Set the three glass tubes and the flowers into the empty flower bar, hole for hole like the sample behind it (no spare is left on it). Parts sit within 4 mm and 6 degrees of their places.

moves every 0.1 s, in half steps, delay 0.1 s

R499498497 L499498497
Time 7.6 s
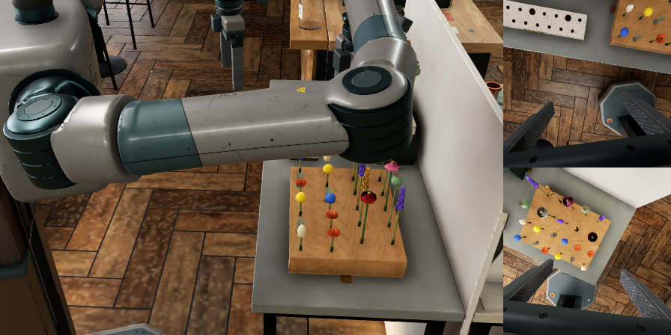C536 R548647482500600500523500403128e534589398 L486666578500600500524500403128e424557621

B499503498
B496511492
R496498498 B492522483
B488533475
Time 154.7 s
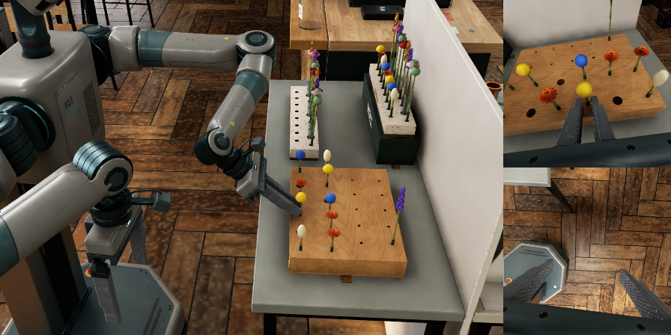C536 R442692420500600500483500401128e377646371 L527721507574567495493501400017e501654589

hold
hold
L499498502498500499491
hold
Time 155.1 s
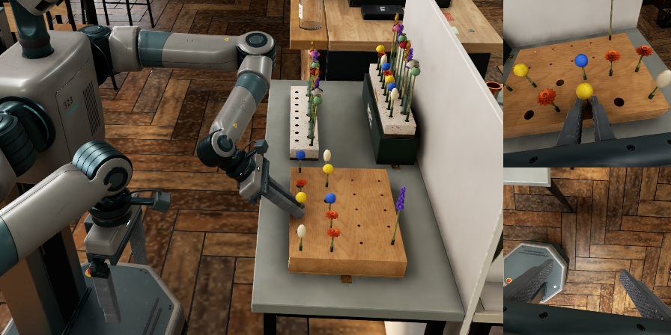C536 R442692420500600500483500401128e376646371 L528722507574567495493501400017e501654589

hold
hold
hold
hold
L497472501e502478496
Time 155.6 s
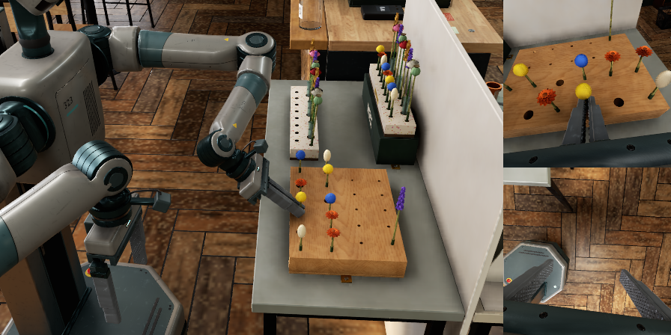C536 R442692420500600500483500401128e377646371 L528722507574567495493500400006e501655590

L499442502e499456497
L498396504e498426508
L497368510e497414521
L498354535e493408541
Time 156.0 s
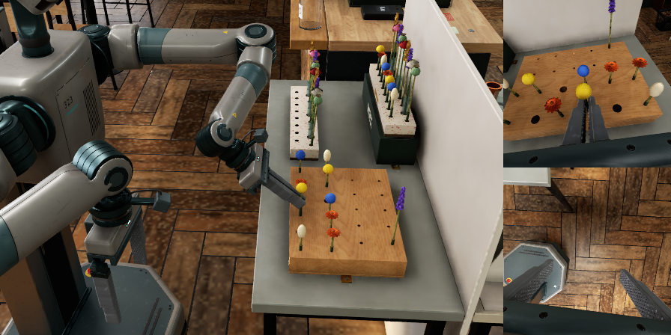C536 R442692420500600500483500401128e376646371 L528712507574567495493500400006e501649590

L498360564e491412573
L501382603e486426609
L501410634e479442641
L503436657
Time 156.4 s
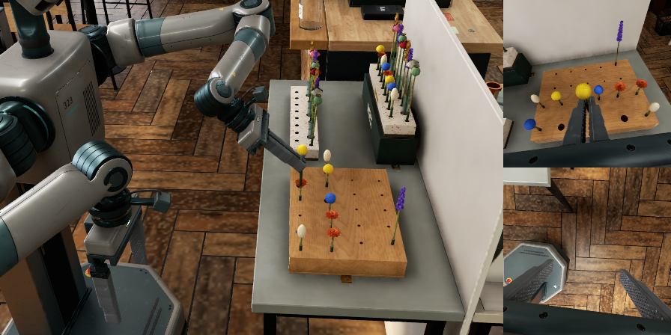C536 R442692420500600500483500401128e377646371 L528691518574567494493500400006e500635600

L501458670
L501476674e449496680
L499488678e435506682
L499498678e421514684
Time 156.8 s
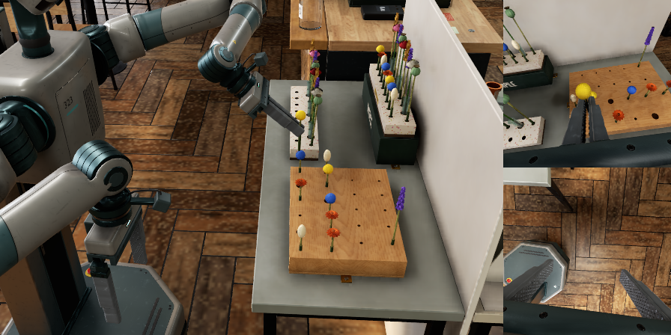C536 R442692420500600500483500401128e376646371 L529685544574567494493500400006e494630627

L499504678e406526681
L499510678e391532676
L501514679
L501516679
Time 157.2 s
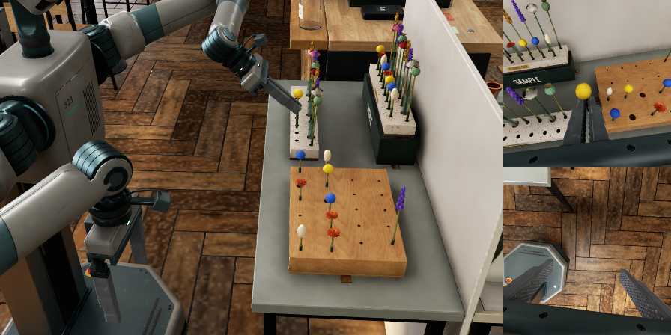C536 R442692420500600500483500401128e376646371 L530685572574567494493500400006e481633657

L502520677
L502522677
L503524675
L505522676
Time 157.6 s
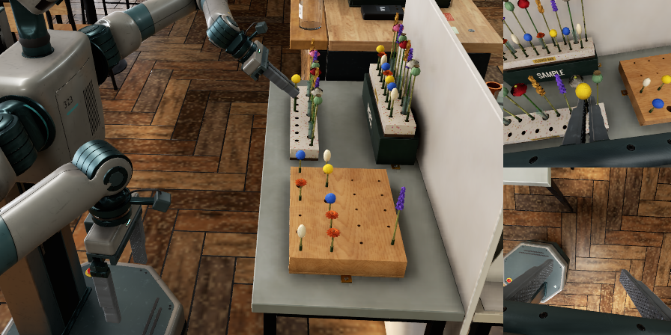C536 R442692420500600500483500401128e376646371 L530689600574567494493500400006e458642682

L507524675
L509524676
L512524675
L514526676
